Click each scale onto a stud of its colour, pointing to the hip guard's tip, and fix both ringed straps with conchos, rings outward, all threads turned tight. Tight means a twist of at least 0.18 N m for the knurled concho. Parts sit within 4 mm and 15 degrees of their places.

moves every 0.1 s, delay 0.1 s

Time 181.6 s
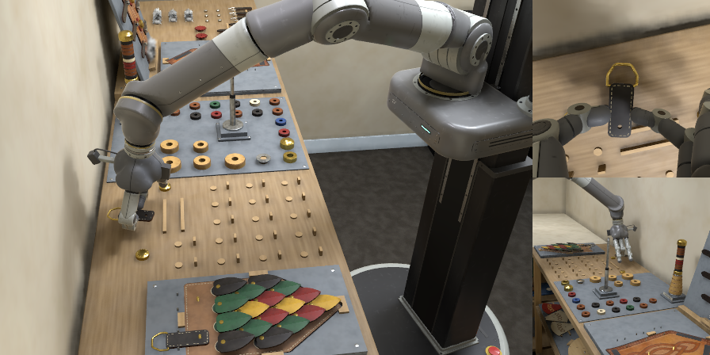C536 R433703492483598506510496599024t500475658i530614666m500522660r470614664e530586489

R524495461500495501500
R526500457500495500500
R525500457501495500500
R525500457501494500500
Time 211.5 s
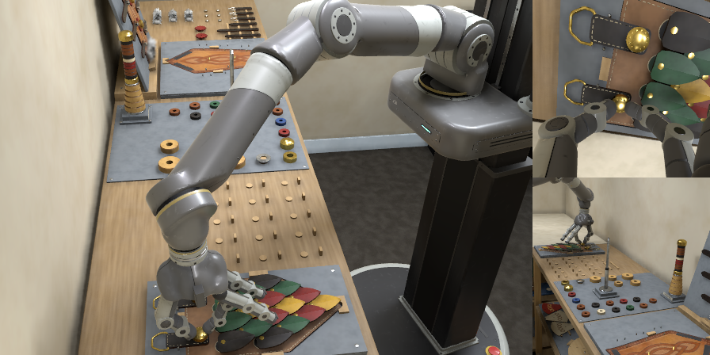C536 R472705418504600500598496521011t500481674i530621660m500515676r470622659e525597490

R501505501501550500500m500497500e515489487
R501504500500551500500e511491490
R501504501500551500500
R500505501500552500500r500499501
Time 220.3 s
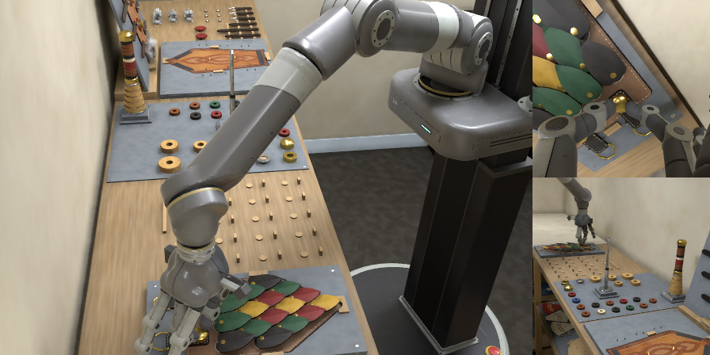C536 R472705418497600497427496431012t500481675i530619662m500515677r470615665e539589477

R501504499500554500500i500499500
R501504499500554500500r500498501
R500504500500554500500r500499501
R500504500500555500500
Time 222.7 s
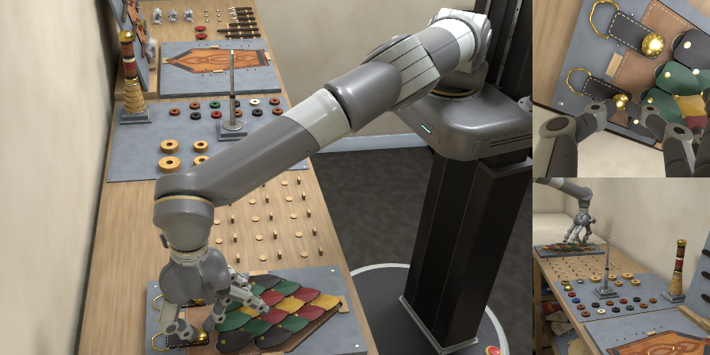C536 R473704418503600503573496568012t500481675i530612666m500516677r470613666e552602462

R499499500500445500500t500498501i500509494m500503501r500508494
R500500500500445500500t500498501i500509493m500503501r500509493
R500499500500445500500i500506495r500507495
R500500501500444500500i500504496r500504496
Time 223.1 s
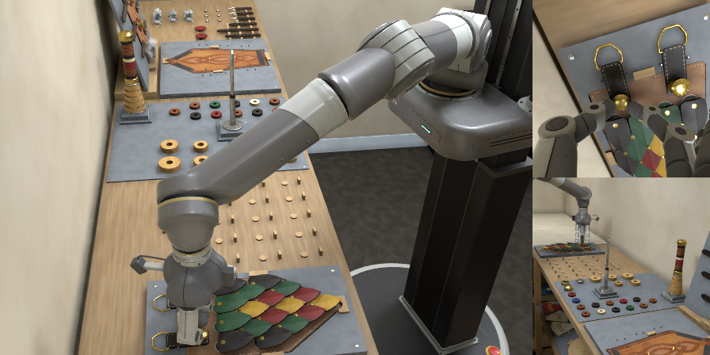C536 R472704418500600504497496600016t500479676i530622660m500519678r470623659e550598464

R500500500500445500500t500499500r500502498
R500500500500445500500r500502498
R500499500500445500500i500501499r500503497
R500499500500445500500r500505496
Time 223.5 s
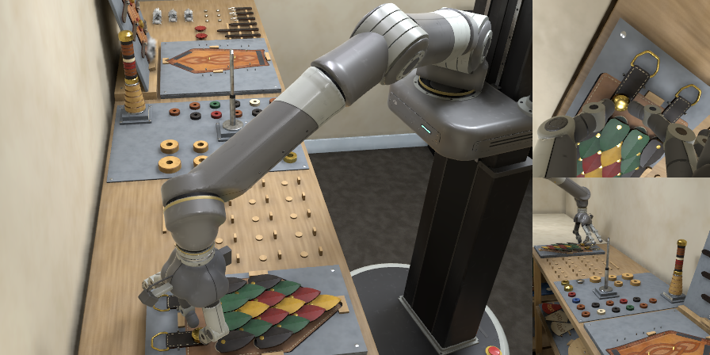C536 R472704417497600502423496564017t500478676i530624657m500519678r470621660e547593468

R500500500500445500500
R500500501500446500500r500503497
R500500501500447500500
R500499500500447500500
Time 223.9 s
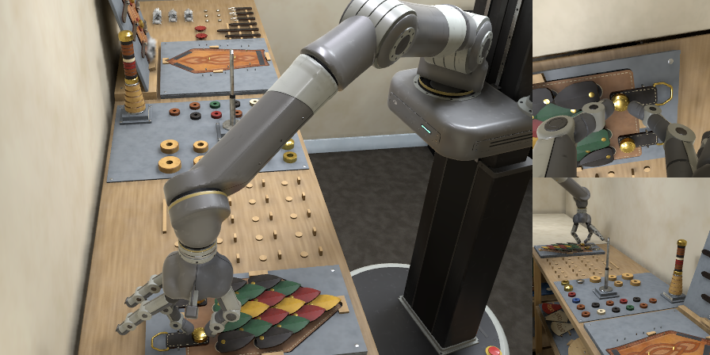C536 R472704417496600499401496485017t500478676i530624657m500519678r470625657e543589473

R500500500500448499500
R500500500500448499500
R500500501500448500500e490499510
R500500501500447500500
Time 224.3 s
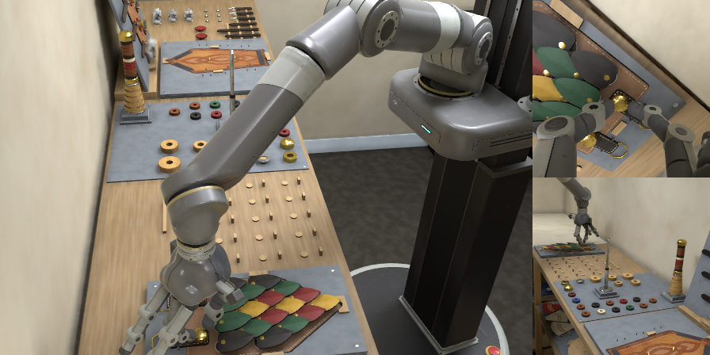C536 R472704417498600497442496419017t500478676i530624657m500519678r470625657e538588479

R500500500500448500500
R499500501500449500500
R500500501500450500500
R500500500500450500500
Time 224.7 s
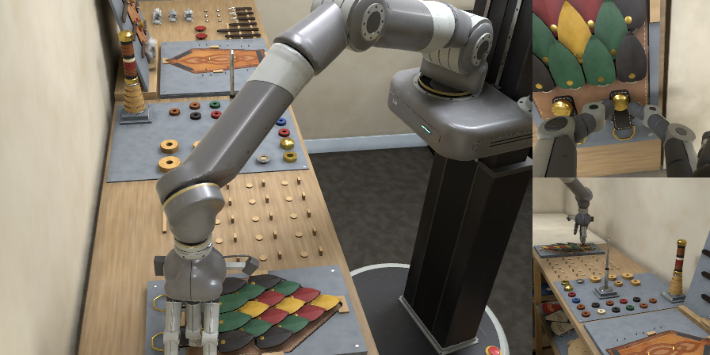C536 R472704417500600496517496402017t500478676i530624657m500519678r470625657e533589484

R500500500500450500500
R500500500500450500500
R500500500500450499500
R500500500500450500500
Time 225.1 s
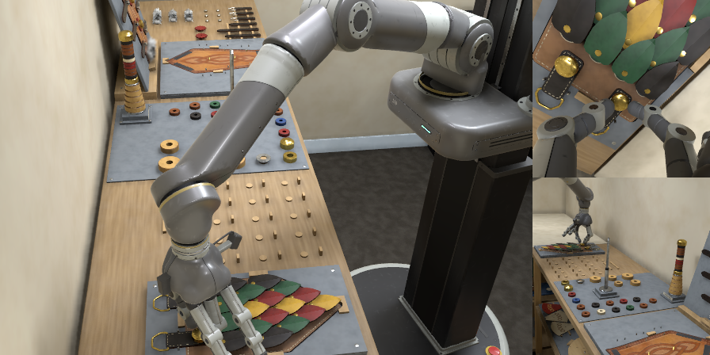C536 R473704417503600498581496441017t500478676i530624657m500519678r470625657e529592487

R500501500500449500500
R501500500500448500500e486513511
R501500500500447500500e479519520
R498500501500459500500e483518517
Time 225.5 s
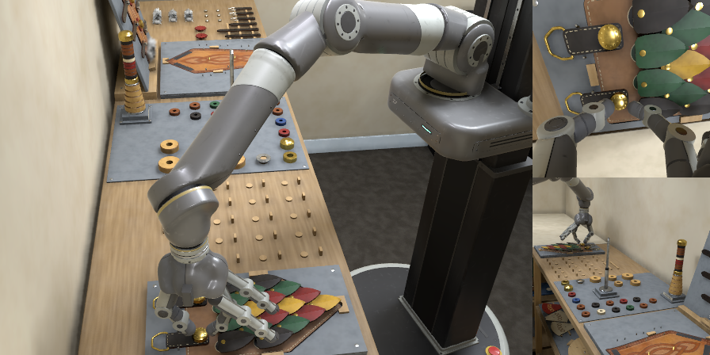C536 R473704417504600501598496517017t500478676i530624657m500519678r470625657e523598492

R498500501500480500500
hold
hold
hold
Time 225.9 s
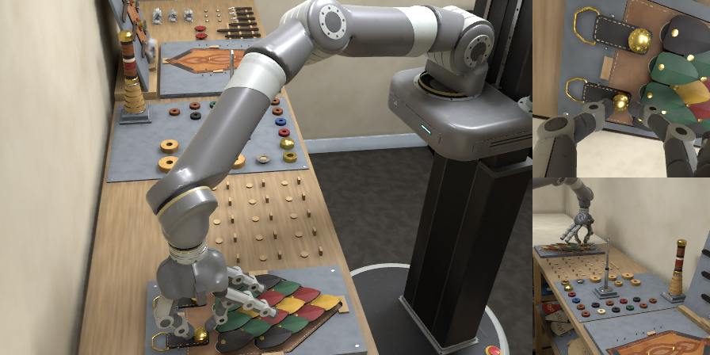C536 R473704418504600501594496535017t500478676i530624657m500519678r470625657e521600494

R501505500t500502499m500497499
R502509500500504500500t500508498i500496504m500488496r500495504
R502508500500523500500t500503499i500500501m500496498r500499501e507494491
R502504500500544500500t500503500i500497503m500495499r500497503e517483483
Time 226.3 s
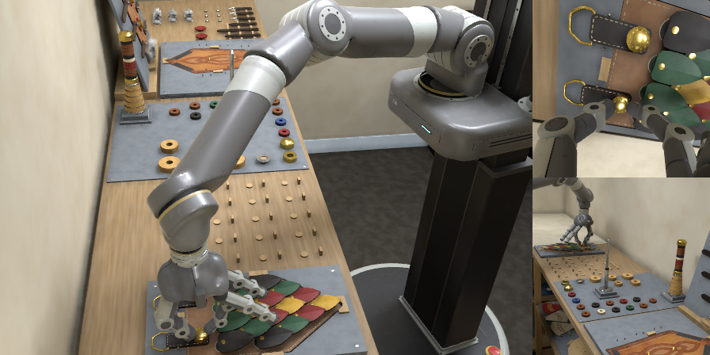C536 R473705417504600500598496520013t500480675i530623658m500516677r470622659e522599492

R502504500501553500500m500496499r500496503e521484478
R501504500500553499500t500503499r500495504e517489483
R501504501500552499500i500499500r500496503
R501504501500551499500r500497502
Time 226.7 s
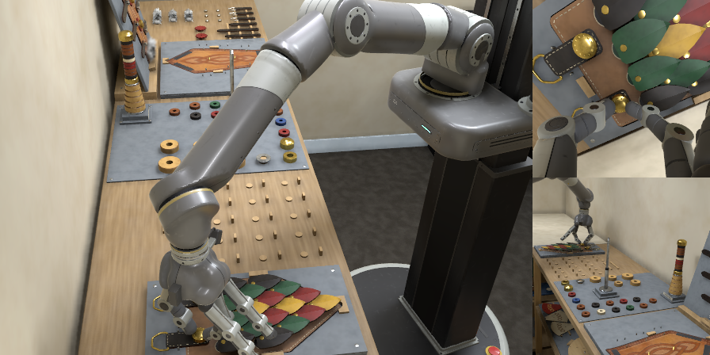C536 R473705417503600498583496445013t500480675i530619662m500516677r470618662e529593485

R501504500500551500500i500500499r500497502
R502504501500551500500
R502504501500551499500i500504497r500499501
R502504500500551499500
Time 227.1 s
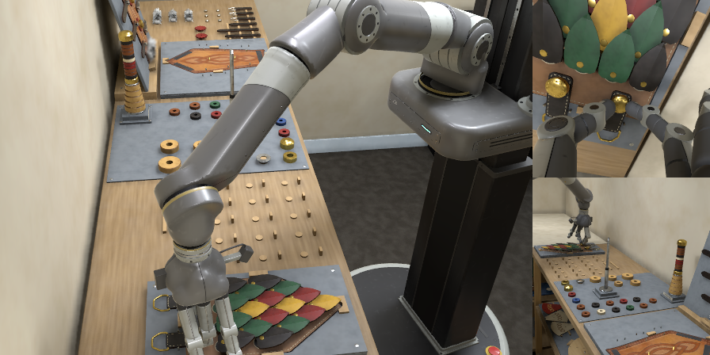C536 R472705417500600496521496402013t500480675i530614666m500516677r470615664e533590483

R502504500500551499500
R502504500500552500500
R502504500500553500500
R502504500500553500500
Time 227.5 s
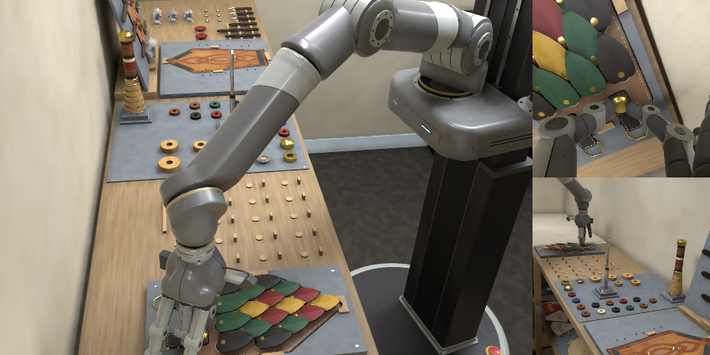C536 R472705418497600497446496416013t500480675i530619662m500516677r470615665e538589478

R502504500500553499500
R502504500500553499500
R501504499500554500500
R501504499500554500500
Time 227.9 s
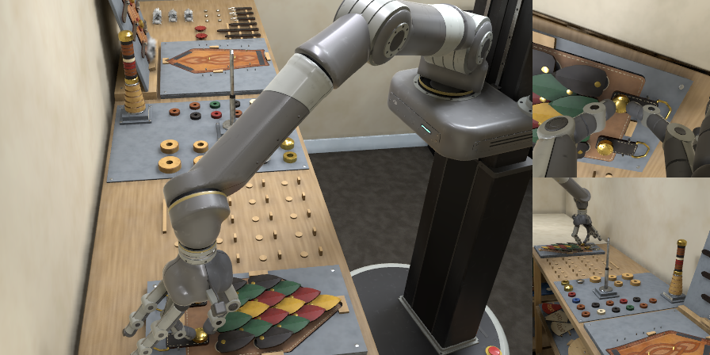C536 R472706418496600499402496481013t500480674i530619662m500517677r470615665e543590472

R501504500500555500500
R501504500500556500500t500502500
R501504499500556500500
R501504500500556500500
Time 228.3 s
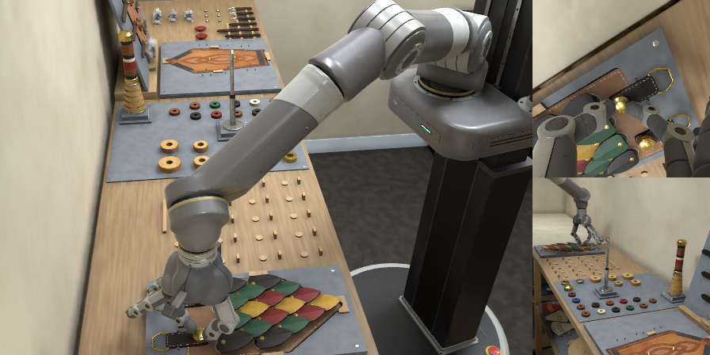C536 R473706418496600502421496561013t500481675i530619662m500517677r470615665e548594467

R501504500500555499500
R501504500500556499500
R501504500500556500500e506517489
R501504500501556500500
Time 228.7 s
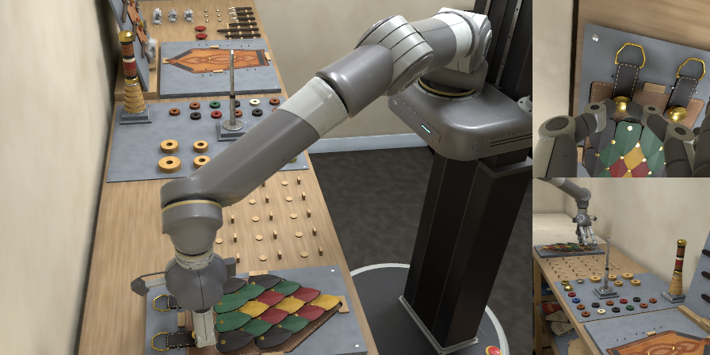C536 R472706418500600504492496600013t500481675i530619662m500517677r470615665e551600463

R502505500500556500500
R502505500500556500500
R502504500500556499500
R501505500500556499500
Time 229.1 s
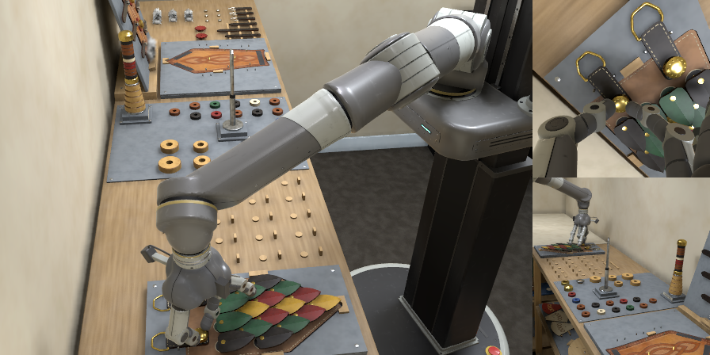C536 R473706418502600503570496572013t500480675i530619662m500516677r470615665e553604461

R501505500500544500500
R501504500500521500500
hold
hold
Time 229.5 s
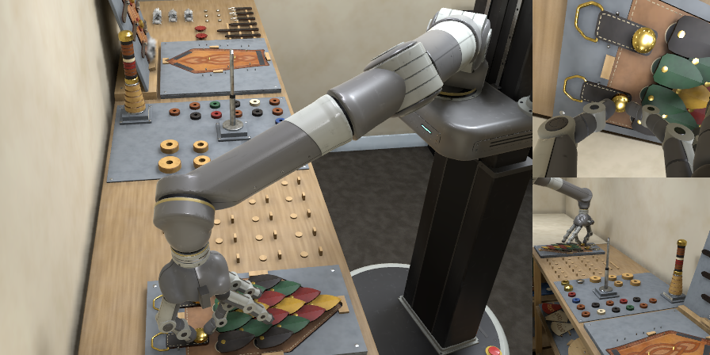C536 R473706417503600501592497539013t500480675i530619662m500516676r470615665e554606460

R501500500m500498499r500499501
R501496500501496499500t500501500m500499500r500499500
R500495500500477499500t500499500m500501500r500500499
R500496501500456500500t500499500r500501499
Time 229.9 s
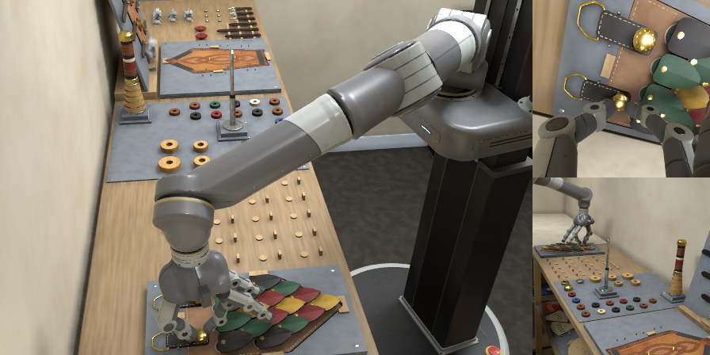C536 R473704417504600502585496553011t500480675i530619662m500515676r470614665e553605460

R499498501500446500500i500501499m500502501r500504498
R500500500500445500500i500504497m500503501r500505496
R499499500500445500500t500499500i500505496m500503501r500506495
R500499501500445500500t500499501r500506495
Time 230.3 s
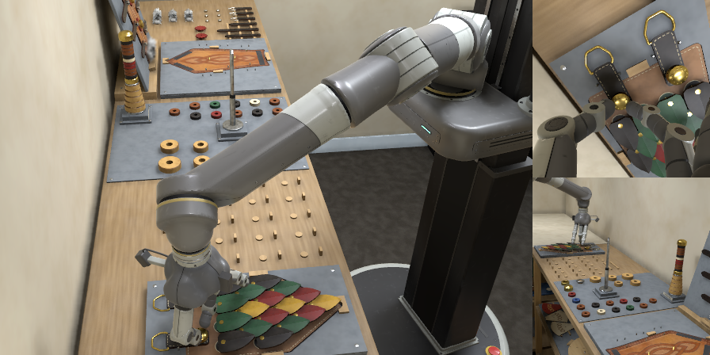C536 R473704418501600504518496598016t500479675i530621660m500518677r470619661e551600463

R500499500500445500500i500503497m500502501r500505496
R500500500500445500500r500503498
R500500500500445500500i500503497e497489506
R500500500500445500500i500504496
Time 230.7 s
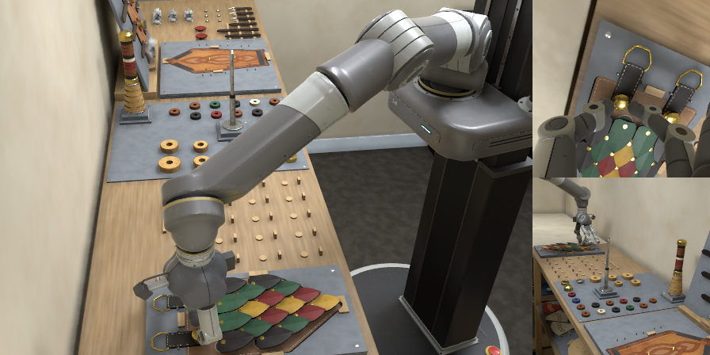C536 R473704418497600503438496578018t500478676i530621660m500520678r470625657e550595466

R500500500500445500500
R500500501500445500500i500505496
R500499501500446499500
R501500500500447499500i500503497
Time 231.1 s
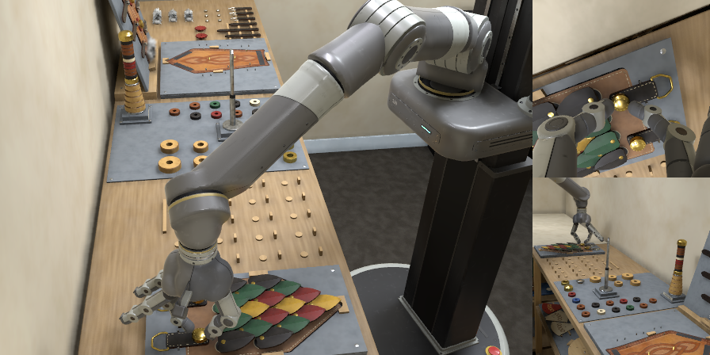C536 R473704418496600500400496506018t500478676i530624658m500520678r470625657e546590470

R500500500500447500500
R500500501500447500500
R500500501500448500500
R499499500500448500500
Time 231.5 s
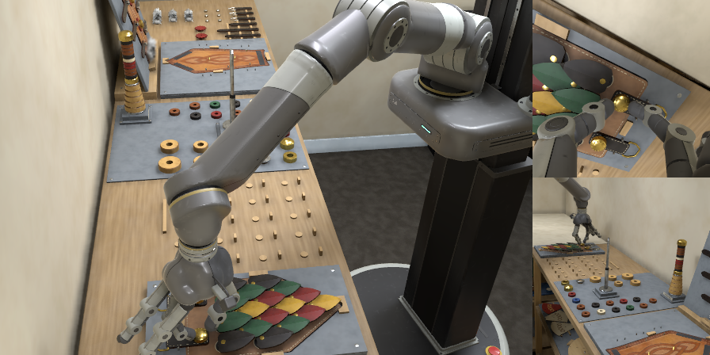C536 R473704417497600497427496432018t500478676i530625657m500520678r470625657e540588476

R500499500500448500500
R500500500500448499500
R500501501500449499500
R500501501500450500500
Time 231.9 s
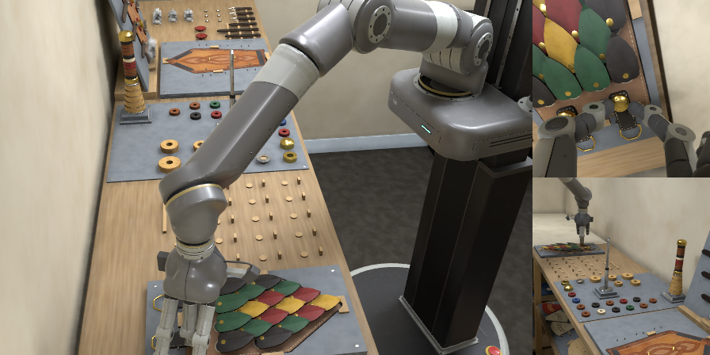C536 R473704417500600496498496400018t500478676i530625657m500520678r470625657e534589482

R500499500500450500500
R500499500500450500500
R500501500500450500500
R500501500500450500500
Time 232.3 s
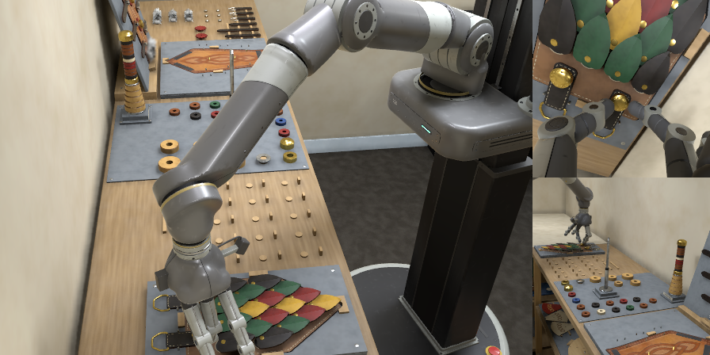C536 R473704417503600497568496427018t500478676i530625657m500520678r470625657e530591485

R500500500500450500500
R500500500500450500500
R500501501500449499500e491510506
R500500500500448499500e485514514
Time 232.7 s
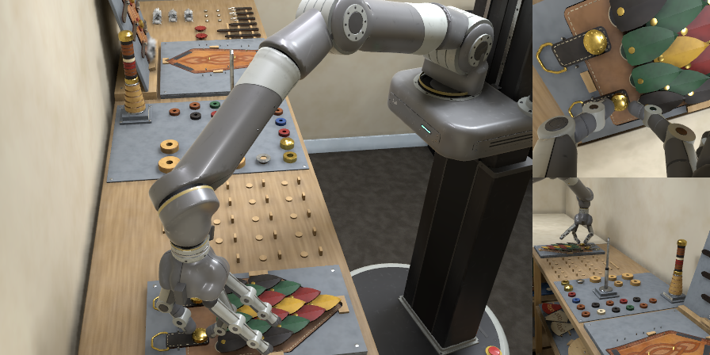C536 R473704418504600500600496496018t500478676i530625657m500520678r470625657e527594488

R500500500500458500500e484515515
R499500500500479500500
R500500500
hold
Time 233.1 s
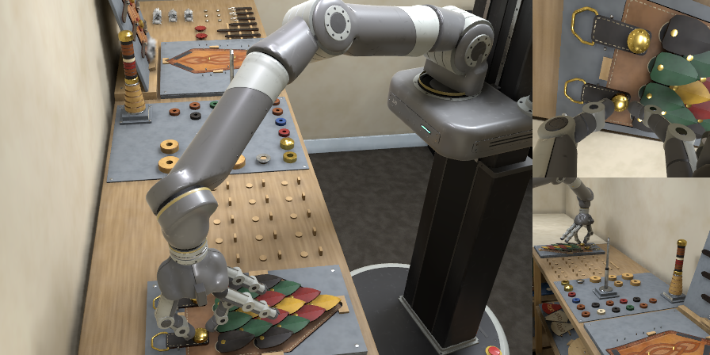C536 R473704418504600501594495535018t500478676i530625657m500520678r470625657e523599492

hold
R500504500t500502499i500499501m500497499
R500508500500504500500t500506498i500496504m500491497r500498502
R500507500500521500500t500503499i500499501m500496499r500499500e503499497
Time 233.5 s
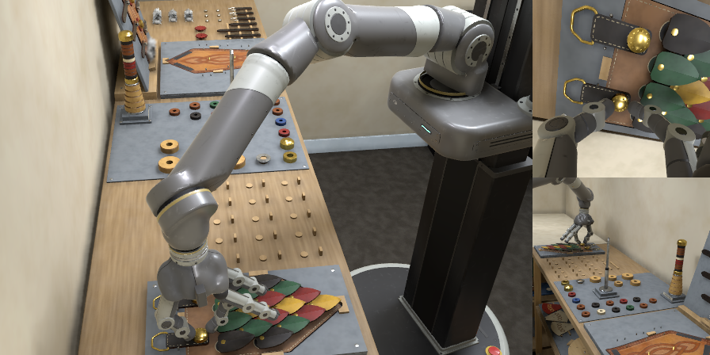C536 R473705417504600501595496532014t500480675i530624657m500517677r470624657e523599491

R501504501500539500500t500504499i500496503m500495498r500498502e510490490
R501504501500547500500r500497502e515487485
R501504500501550500500i500498502r500498501
R501503501501551500500m500496499r500498502
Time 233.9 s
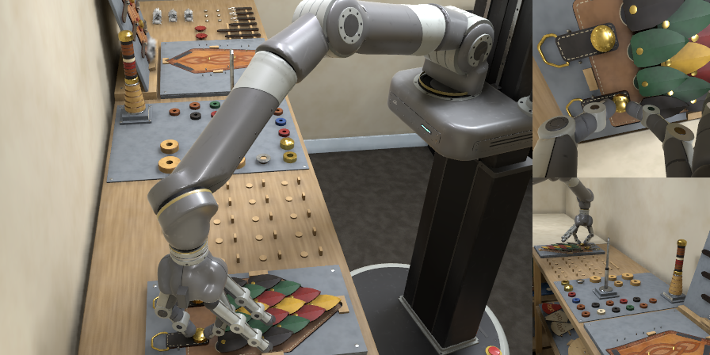C536 R472705417503600499594496467012t500480675i530616664m500516676r470619661e528595487

R501504501500551500500r500494504
R502504501500552499500i500501499
R502503501500552499500r500496503
R502504500500551500500r500499501
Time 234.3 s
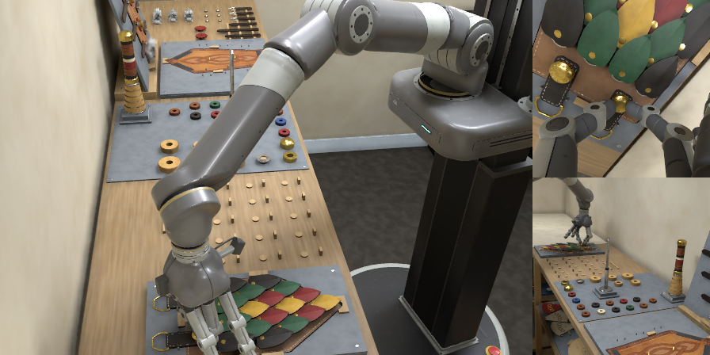C536 R472705417502600497544496410012t500481675i530616664m500516677r470614665e531591485

R502504500500551500500
R502504500500551500500r500499501
R501504500500552499500r500499501
R501504500500552499500
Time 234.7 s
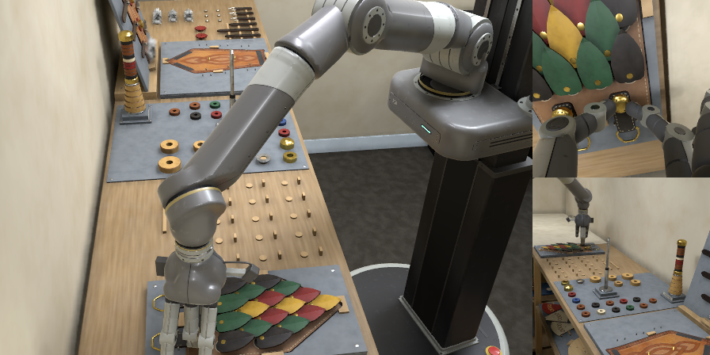C536 R472705418499600497469496405012t500481675i530615665m500516677r470614666e535589481

R502504500500553500500r500499501
R502504500500554500500
R501504499500554500500i500502498
R501504500500553500500r500501499
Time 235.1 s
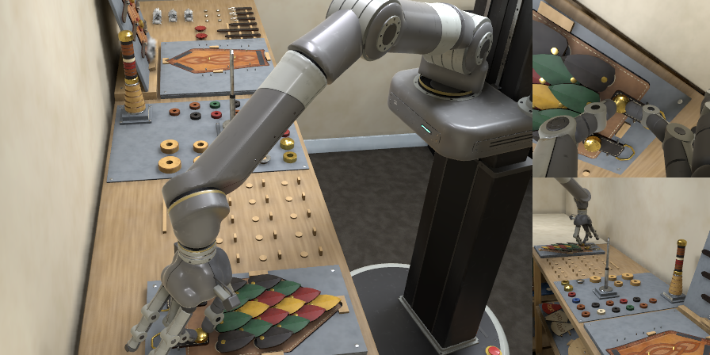C536 R472706418497600498410496457011t500481675i530614666m500516677r470613667e540589475

R501504500500553500500
R501504500500554500500r500501499
R501504500500556500500r500498501
R501504500500556500500
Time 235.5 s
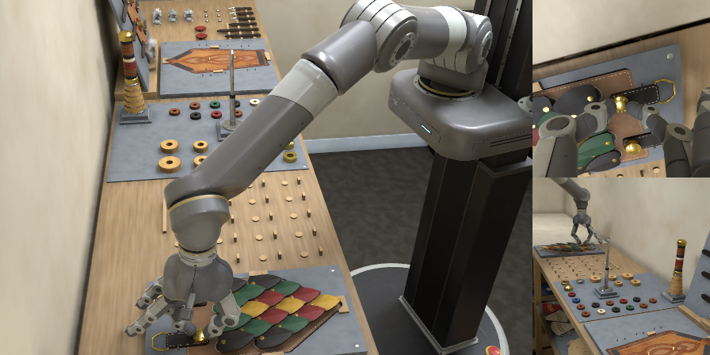C536 R473706418496600501407496536012t500482675i530612668m500516677r470613666e545592470

R501504500500556500500i500505497r500497502
R501504500501556500500
R501504500501556500500r500498501
R501504500500556500500i500499500
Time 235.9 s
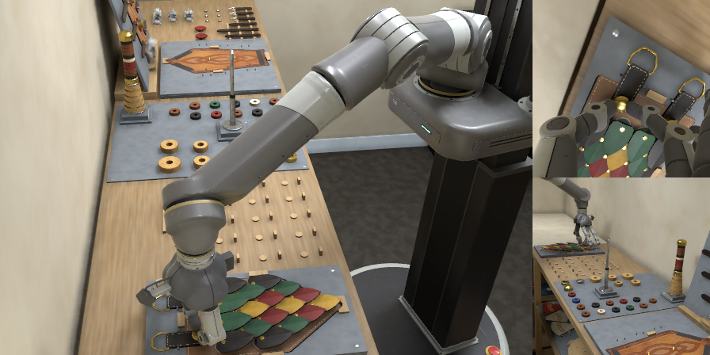C536 R473706418498600504466496594011t500482675i530615665m500516677r470610668e549597465

R501504500500556500500i500497502
R501504500500556500500i500496503e506515491
R501504500500556500500i500496503
R501504501500556500500
